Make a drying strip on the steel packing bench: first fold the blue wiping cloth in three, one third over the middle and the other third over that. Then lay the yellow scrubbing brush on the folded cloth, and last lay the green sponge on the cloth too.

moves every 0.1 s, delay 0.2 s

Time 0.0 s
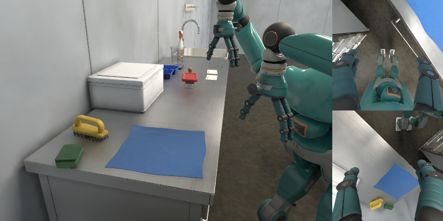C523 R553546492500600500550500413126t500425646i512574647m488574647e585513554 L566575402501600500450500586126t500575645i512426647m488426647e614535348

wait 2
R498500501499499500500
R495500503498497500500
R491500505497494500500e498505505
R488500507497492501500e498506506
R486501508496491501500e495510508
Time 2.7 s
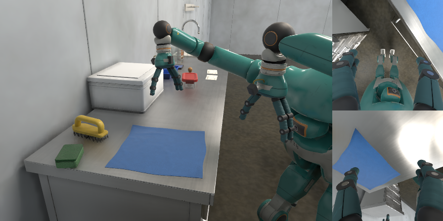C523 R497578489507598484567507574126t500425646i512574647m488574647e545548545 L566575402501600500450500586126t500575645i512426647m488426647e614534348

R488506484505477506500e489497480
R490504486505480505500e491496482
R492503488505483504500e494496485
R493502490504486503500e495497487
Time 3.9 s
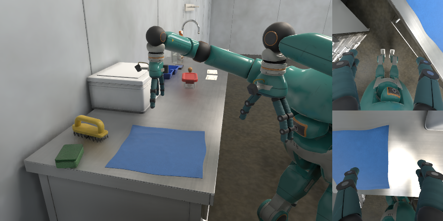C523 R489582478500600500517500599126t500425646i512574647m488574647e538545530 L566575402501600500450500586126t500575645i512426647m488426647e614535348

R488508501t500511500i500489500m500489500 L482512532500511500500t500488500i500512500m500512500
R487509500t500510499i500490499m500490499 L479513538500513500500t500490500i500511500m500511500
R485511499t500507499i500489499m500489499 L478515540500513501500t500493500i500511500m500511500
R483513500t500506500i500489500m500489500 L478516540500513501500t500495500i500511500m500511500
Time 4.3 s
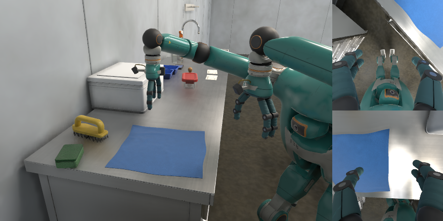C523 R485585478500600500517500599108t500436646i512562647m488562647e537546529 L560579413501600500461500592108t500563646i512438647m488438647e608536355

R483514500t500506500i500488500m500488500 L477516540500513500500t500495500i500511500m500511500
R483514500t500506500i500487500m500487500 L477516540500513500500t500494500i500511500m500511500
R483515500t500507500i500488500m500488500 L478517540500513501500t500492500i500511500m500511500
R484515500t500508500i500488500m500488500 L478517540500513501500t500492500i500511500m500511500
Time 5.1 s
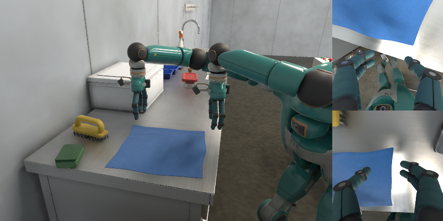C523 R471597478500600500517500599062t500454646i512534647m488534647e533551519 L540594448501600499500501600064t500546646i512465647m488465647e591544392

R493508500t500512500i500495500m500495500 L484514528500509501500t500489500i500506500m500506500
R494506500t500512500i500495500m500495500 L488510520500506501500t500488500i500506500m500506500
R497503500t500512500 L493505510500503501500t500487500
Rt500501500 Lt500498499i500503499m500503499
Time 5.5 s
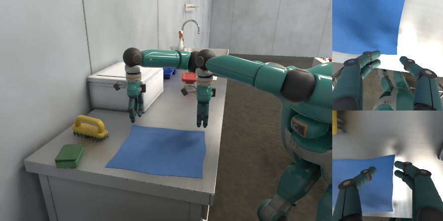C523 R467601478500600500517500599036t500469646i512522647m488522647e532554514 L532601463501600500516500599038t500532646i512477647m488477647e592550419

R500500499t500504499i500494499m500494499 Lt500495498i500506498m500506498
Rt500503500i500499500m500499500 Lt500497499i500501499m500501499
Rt500507499i500497499m500497499 Lt500492498i500504499m500504499
Rt500503500i500502500m500502500 Lt500489498i500506499m500506499
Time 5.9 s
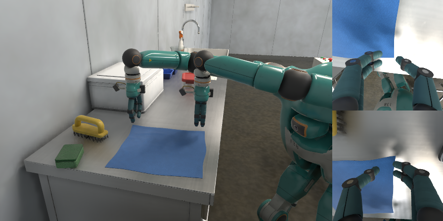C523 R467602478500600500517500599027t500474645i512518646m488518646e531554514 L532601464500600500517500599027t500526645i512482646m488482646e592551421

R501504499 L500504499t500488497i500508498m500508498
R501510498500499500500t500501501 L501510498t500501502i500496501m500496501
R501515498 L501515497500499500500
R501516498500499500500t500501500 L501516497
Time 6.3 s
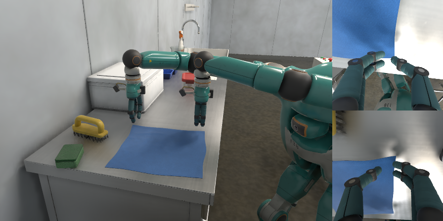C523 R467603478500600500517500599024t500478645i512519646m488519646e531554515 L532603464500600500517500599010t500514643i512487645m488487645e592551420

R501515498500499500500 L500515498
R501513498500499500500 L500512498
R501511499 L501510499t500501500
R500507500 L500507499
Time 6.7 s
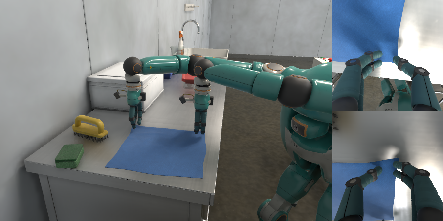C523 R467610477500600500515500599023t500479645i512520646m488520646e531557516 L532609463500600500516500599023t500520646i512480646m488480646e590554416

R500507500m500501501 L500505500
R500506500i500501501 L500505500
R500505500
hold
R499504500i500502502m500502502 Lm500499501
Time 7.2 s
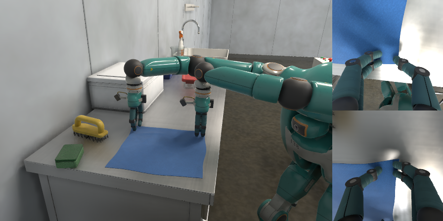C523 R468611477499600500515500599022t500479645i512519646m488519646e531558516 L532611462499600500516500599023t500521645i512480646m488480646e590556415

Rm500503502
Ri500503502 Lt500501500
hold
Rt500501500i500500501m500500501 Lt500500501i500501500m500500501
Rt500505500i500495500m500496500 L499504500t500496501i500504501m500504501
Rm500495500 Li500504500
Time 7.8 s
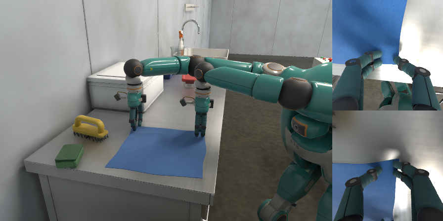C523 R468611477500600500515500599023t500479645i512519647m488519647e531558516 L532611462500600500516500599023t500521645i512480646m488481646e590556415

R499504500t500505500i500495500m500495500 L500503501t500495500i500505500m500504500
Rt500505500i500496500m500496500 Lt500495500i500505500m500505500
Rt500505500i500496500m500496500 Lt500495500i500505500
Rt500505500i500496500m500496500 Lt500495500i500505500m500504500
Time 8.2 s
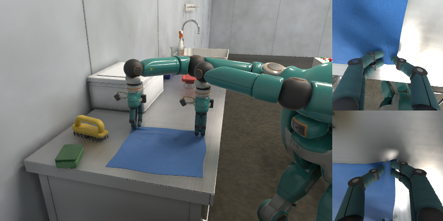C523 R468611477500600500515500599012t500485645i512513646m488514646e531558516 L532611462500600500516500599014t500516645i512485647m488485646e590556415

Rt500504501i500496501m500497501 Lt500496500i500505500m500504500
Rt500504501m500497501 Lt500496500i500505500m500504500
R500504501t500505500i500496500m500496500 Lt500496500i500505500m500504500
Rt500506500i500495500m500495500 L500504500t500496501i500505500m500504501
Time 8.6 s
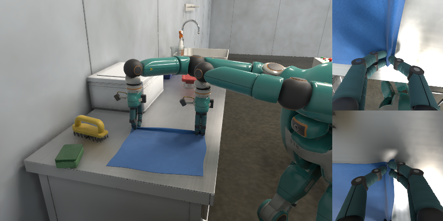C523 R468611477500600500515500599002t500490646i512509647m488510646e531558516 L532611462500600500516500599002t500510645i512490647m488490646e590556415

Rt500506500i500495500m500495500 Lt500496501i500505500m500504501
R499504501t500501500i500495500m500495500 L500504500t500501500i500506500m500505500
Ri500498499m500494499 L500504500t500501499i500507499m500506499
Rt500507497i500495498m500496498 Lt500496499i500503499m500502499
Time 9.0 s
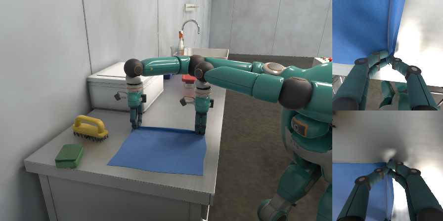C523 R468611477499600500515501599000t500493647i512506648m488506647e531558516 L532611462499600500516500599000t500509646i512495648m488494647e590556415

R499504500t500512495i500492497m500493497 L500503501t500490497i500505497m500505498
Rt500517492i500488495m500490495 Lt500485494i500508495m500508496
Ri500488494 Lt500484492i500511494m500511495
hold
L500504501
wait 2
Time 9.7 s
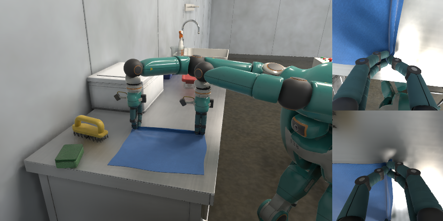C523 R468611477500600500515500599000t500494646i512506647m488505647e531558516 L532611462500600500516500599000t500507646i512495647m488495647e590556415

L500503500
R500504501
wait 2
L500504501
hold
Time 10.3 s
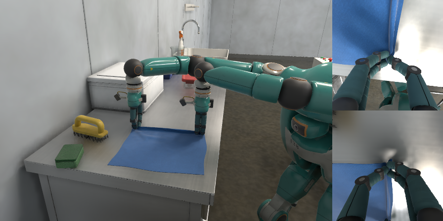C523 R468611477499600500515501599000t500494646i512506647m488505647e531558516 L532611462500600500516500599000t500507646i512495647m488495647e590556415

hold
R499504501 L500503500
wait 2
R500497504503500499500t500515493i500488495 L500496504502500499500t500487494m500510496
R501489507505500499500t500513494i500490496m500491496 L500488507504500499500t500488494i500509496m500508496
R502484506505500499500t500512494m500492496 L500485507505500499500t500489495
R503485506504500499500t500511495i500491497m500493497 L501486505504500499500t500490496i500508497m500507497
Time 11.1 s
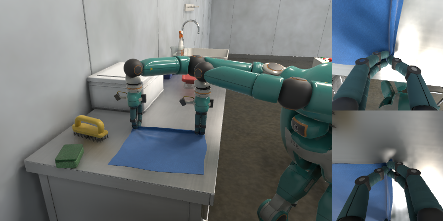C523 R468610477500600501515499599000t500494646i512506647m488505647e531558515 L532610463500600501516499599000t500507646i512495647m488495647e590555415

R502492503 L501492503i500507497
R500498501501500500500 L500498502501500500500t500491496m500506497
Rt500510495i500492496m500494497
Li500507497
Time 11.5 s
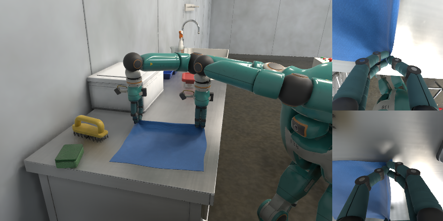C523 R469605480501600507515493599000t500494646i512506648m488505647e531555514 L532605465501600506516493599000t500507646i512495647m488494647e591553416

L500500499t500492496
Rt500510496i500492497
hold
hold
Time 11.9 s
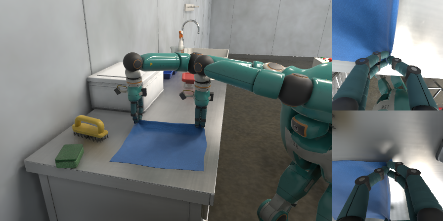C523 R469604480501600507515493599000t500494646i512507647m488505647e531555514 L532605465501600507516493599000t500506646i512495647m488494647e590553416

R504495508503500499500t500509496 L504495508503500499500m500506498
R508489517507500499500 L509489517506500499500
R511485523509501499500 L512485523508501499500
R514485525510501498500 L514484525509501499500i500506497
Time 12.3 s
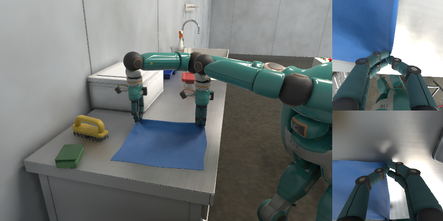C523 R470603482502599510514489598000t500495646i512507648m488506647e531554515 L533603468502599510515490598000t500507646i512495647m488494647e590553416

R514485526511501498500 L515484526509500498500
R513486526511501499500 L514486525509500498500
R511489522509501499500 L511489522508501499500
R509493516507501498500e504494507 L509492517506501499500
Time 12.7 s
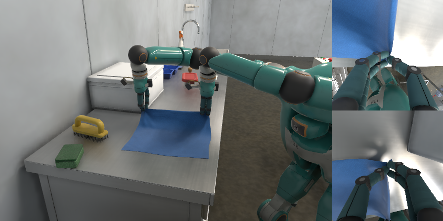C523 R476596493504597526515474595000t500495646i512507648m488506647e533551520 L539596479504597523516477596000t500507646i512495647m488494647e591551415

R505496508504501499500e501495502 L505496509504500499500t500492497
R501499503e500497500
hold
hold
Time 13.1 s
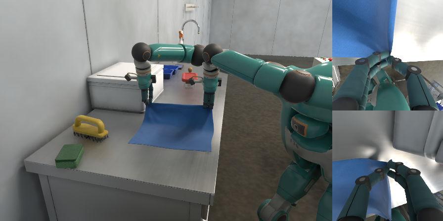C523 R479593500506594534516466593000t500495646i512507648m488506647e535548524 L543593485505595531516469594000t500507646i512495647m488494647e591550415

L500500500
hold
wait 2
R498503487502500499500e497497485 L498503488502501500500
R496505474503501499500e493493469 L496505475504502499500
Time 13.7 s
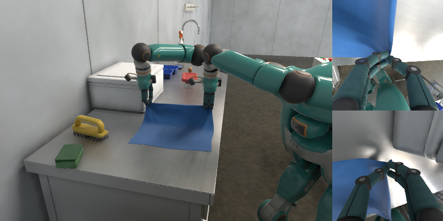C523 R479593500506594534516466593000t500495646i512507648m488506647e535548524 L543593485505595531516469594000t500506646i512495647m488494647e591551415

R494508466504501499500e493496462 L494508467506501498500
R494511466504501500500 L494511468506501499500
R495515472504501500500 L495515474505502499500
R496518479503501500500 L496518479503501499500
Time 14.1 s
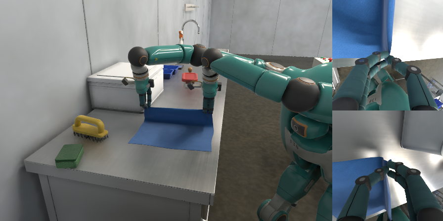C523 R477596488507592538517461591000t500495646i512507648m488506647e532547509 L541596475507593537517463591000t500506646i512495647m488494647e589556399

R497518484501501500500 L497518485
R498518488 L498518489501500500500
R499518492500500500500 L499517493
R499516495 L499515495
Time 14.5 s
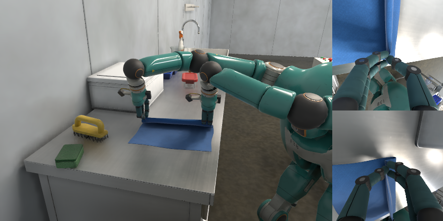C523 R475602480508591541518458589000t500495646i512507648m488506647e531550500 L539603467508591540518459589000t500506646i512495647m488494647e588561393

R499510498 L499509498
R500504499500500500500 L500503500
hold
hold
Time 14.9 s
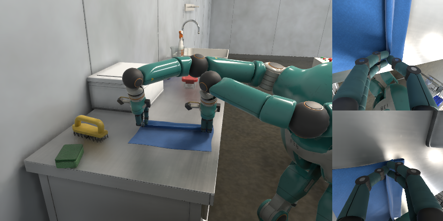C523 R475609478508591541518458589000t500495646i512507648m488506647e530554498 L539609464508591541518458589000t500506646i512495647m488494647e589565390

R500499500499500500500i500492497 L500500499
R500499500498500500500t500503497i500497497m500499498 L500499499498500500500t500498497i500501498m500501498
R500498499496500501500t500492499i500506499m500508500 L500499499496500501500t500507499i500492499m500493499
R500498498495500501500t500485499i500513499m500514500 L500498499495500501500t500514500i500486500m500487500
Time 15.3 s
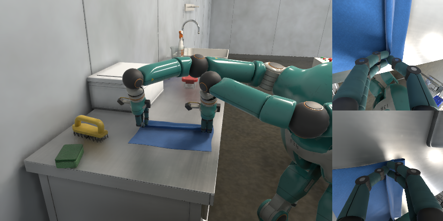C523 R475609478508591540518459589000t500495646i512507648m488506647e530554498 L539609464508591541518459589000t500506646i512495647m488494647e589564390

R500498499496500501500t500485500i500513500m500514500 L500499499496500501500t500514501i500486501m500487501
Rm500509500
Rt500496500m500504500 Li500496500m500496500
Rt500499500 Lt500501500
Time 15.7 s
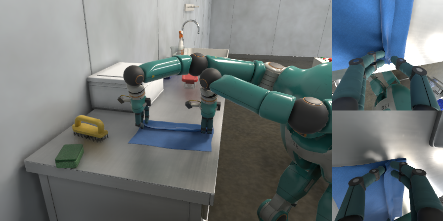C523 R475608477507593535519464591017t500482645i512516646m488516646e530553501 L539608464507593535518464591017t500518646i512484647m488484647e588562392

hold
hold
R499500500495500501500 L500499500495500501500
R499500501488500502500 L500499501487500502500
R501499502480500504500 L500499502480500504500
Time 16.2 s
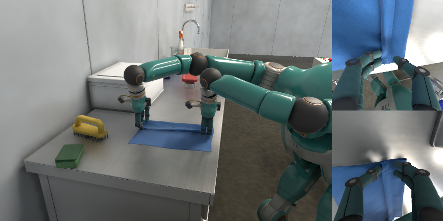C523 R475608477507593535519464591024t500479645i512520647m488520646e530553502 L539609464507593535518464592024t500521646i512480647m488480647e588562392

R501498502474500505500 L500500502475500506500
R500498499476500505500 L500500499476500505500
R499498495482500504500 L499500495481500504500
R498499488488500502500 L498500488488500502500
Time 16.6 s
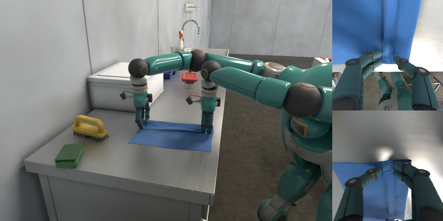C523 R475608477501600508520492598024t500479645i512520647m488520646e533552518 L539608463501600508520492598024t500521646i512480647m488480647e589555404

R497500481494500500500 L497500482495500501500
R495501477497500500500 L495500478498500501500
R495499477 L495499476498500500500
R495494476501500500500 L495493475501500499500
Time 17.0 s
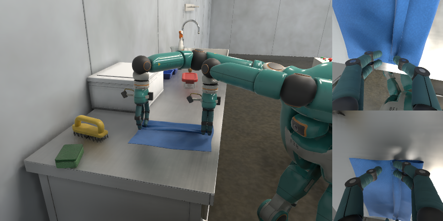C523 R474608471498599489520512597024t500479645i512520647m488520646e534553524 L538608458498599488520512597024t500521646i512480647m488480647e590552410

R494488473506500499500 L495487473506500499500
R494485472509500498500 L495484472509500499500
R495484474509500498500 L496483475509500498500
R496488484506500499500 L497488484506500498500
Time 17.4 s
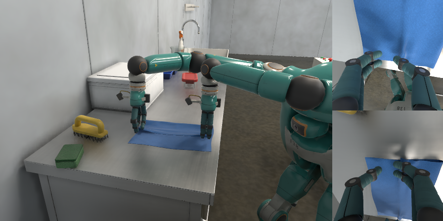C523 R471605460498600491520509598024t500479645i512520647m488520646e531553511 L536605447498600491520509598024t500521646i512480647m488480647e589550399

L499495494
L500499500
hold
hold
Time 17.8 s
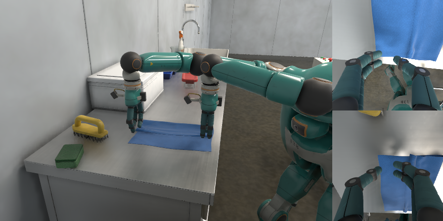C523 R470600453501600500520500598024t500479645i512520647m488520646e531551495 L534601440500600500520500598024t500521646i512480647m488480647e590549391

R500504500 L500504499
R499509501500501500500 L499509498
R499514500500502500500 L498514497
R499516500 L498517496500499500500
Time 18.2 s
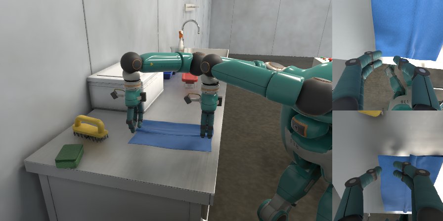C523 R470601453500600500520500598024t500479645i512520647m488520646e531551495 L534601440500600500520500598024t500521646i512480647m488480647e590550391

R499516500500501500500 L499516497
R499513500 L500513498
R500510500500501500500 L500510499
R500507500 L499507500
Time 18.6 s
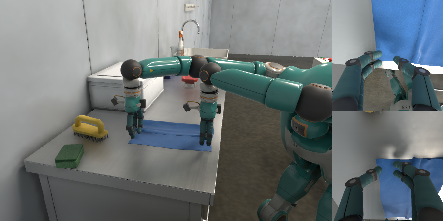C523 R469607453500600500522500598024t500479645i512520647m488520646e530554496 L534608438500600500519500598024t500521646i512480647m488480647e590553389

R500505500 L500505500
R500505500 L500504500
R500505500 L500504500
L500505500
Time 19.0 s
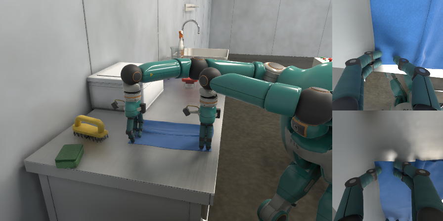C523 R469611453500600500523500597024t500479645i512520646m488520646e530556496 L534611438500600500519500598024t500521646i512480647m488480647e589555389

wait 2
Rt500505500i500496501m500496501 Lt500495500i500505500m500504500
hold
Lt500495500m500504500
R499504500t500505500i500496500m500496500 L499503499t500496500i500504500m500504500
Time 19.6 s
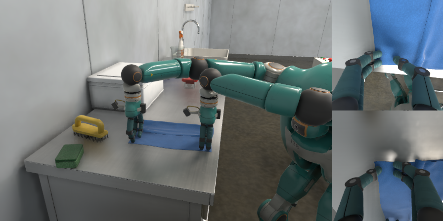C523 R469611453500600500523500597022t500480645i512519646m488519646e530556496 L534611438500600500519500598022t500520645i512481646m488481646e589555389

Ri500496500m500496500 Lt500496500i500504500
Rt500504500i500496500m500496500 Lt500496501i500504501m500503501
Rt500504500i500496500m500496500 L500504500t500496501i500504501m500503501
Rt500504501i500496501m500496501 Lt500496500i500504500m500504500
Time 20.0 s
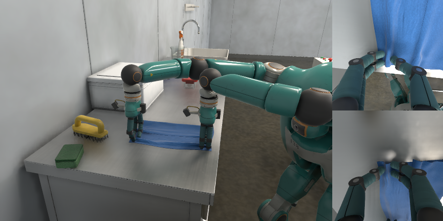C523 R469611453500600500523500597010t500486645i512513646m488513646e530556496 L534611438500600500519500598010t500514645i512486646m488486646e589555389

Rt500504501m500496501 L500504500t500495500i500505500m500504500
Rt500504500i500496500m500496500 L500503499t500495500i500505500m500505500
Rt500505500i500495500m500495500 Lt500500499i500505500
Rt500505500i500495500m500495500 L499504500t500501500i500506500m500505500
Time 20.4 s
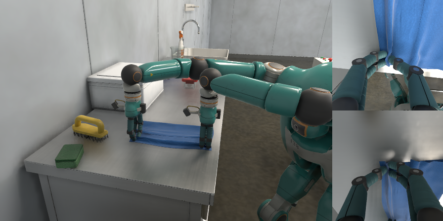C523 R469611453500600500523500597000t500491646i512508646m488508647e530556496 L534611438500600500519500598002t500509646i512491647m488489646e589555389

Rt500501500i500495500m500495500 Li500506500m500505500
Rt500502499i500498499m500498499 Li500505500m500505500
Rt500508496i500494497m500494497 L500504500m500505500
Rt500514494i500490496m500491496 Lt500496498i500504498m500502499
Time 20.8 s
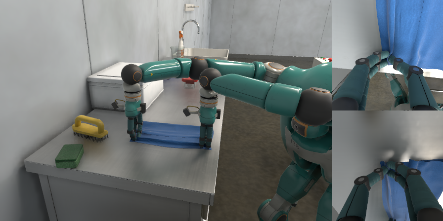C523 R469611453500600500523500597000t500492647i512507648m488506648e530556496 L534611438500600500519500598000t500510646i512496647m488494647e589555389

R499504500t500516493i500488495m500488495 Lt500490496i500507496m500506497
L500504501t500485493i500511494m500509495
L500503500t500484493i500512495m500510495
hold
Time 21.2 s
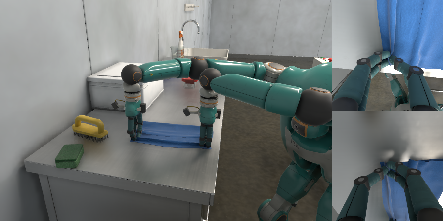C523 R469611453500600500523500597000t500494646i512506647m488505647e530556496 L534611438500600500519500598000t500511646i512497647m488496647e589555389

hold
L500504500
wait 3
R499505501
hold
hold
R499504500
hold
hold
R500495504t500514493i500489495m500489495 L501494503t500486494i500511495m500509496
R501485507t500512494i500490496m500491496 L501484506t500488495i500509496m500508497
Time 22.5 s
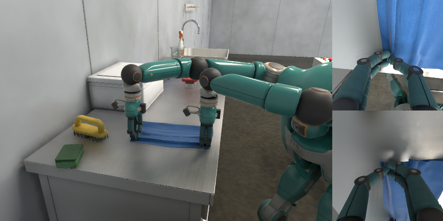C523 R469611453500600500523500597000t500494646i512506647m488505647e530556496 L534611438500600500519500598000t500510646i512498647m488496646e589555389

R502476508t500511495i500491496 L501476508t500489495m500507497
R503474508t500510495m500492496 L503474509i500508496m500506497
R502477507i500492497m500492497 L502477507t500490496
R501483505t500509496m500493497 L501483505t500491496i500507497
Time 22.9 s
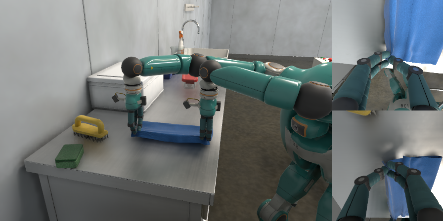C523 R470603456500600500523500597000t500494646i512506647m488505647e530553499 L534604441500600500519500598000t500510646i512497647m488496647e590552391

R501491503 L500491503m500505498
L500497501
Ri500493497
hold
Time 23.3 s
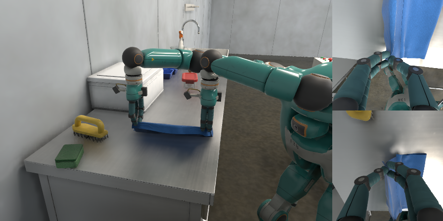C523 R471597458500600500523500597000t500494646i512506647m488505647e531549500 L534597443500600500519500598000t500510646i512497647m488496646e590548394

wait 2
R502495511493499502500 L503496512495500501500t500492497
R505492523485498503500 L507492526489500502500
R508495533480498504500 L509496536485500503500
R509503534479499504500 L510504535484500503500
